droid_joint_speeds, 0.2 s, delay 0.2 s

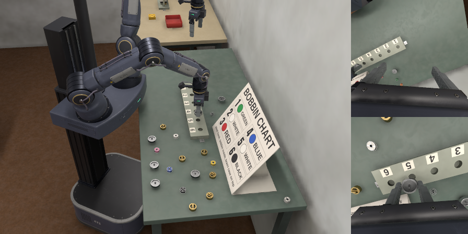R joints -34 71 7 71 -28 54 39, 464 144 89, 0 0 -100, -32 95 0, 39. L joints 10 -1 -25 95 -17 75 -32, 309 480 343, 0 0 -100, 0 100 0, 110. Torso joints 580. Base. Camera 889 -1094 1155, -31 70 -65, 91 41 0

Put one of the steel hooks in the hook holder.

[0.00, 0.00, 0.00, 0.00, 0.00, 0.00, -0.01, 1.00, 0.00, 0.00, 0.00, 0.00, 0.00, 0.00, 0.00, 0.00, 0.000, 0.000, 0.000, 0.00]
